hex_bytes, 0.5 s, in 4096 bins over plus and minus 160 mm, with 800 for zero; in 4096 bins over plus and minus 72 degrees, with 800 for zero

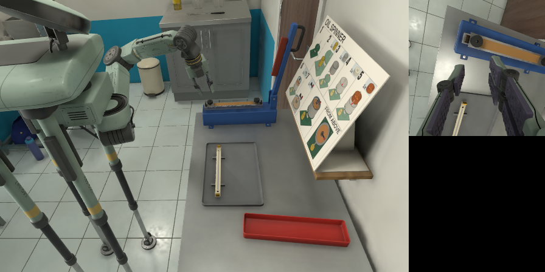R -42 577 1014, 21 96 19, 94 -25 22, 35. Base. Camera 778, -5 63 77, 100 8 0

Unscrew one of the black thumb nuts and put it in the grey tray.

85780E8567D980E866B44800800800
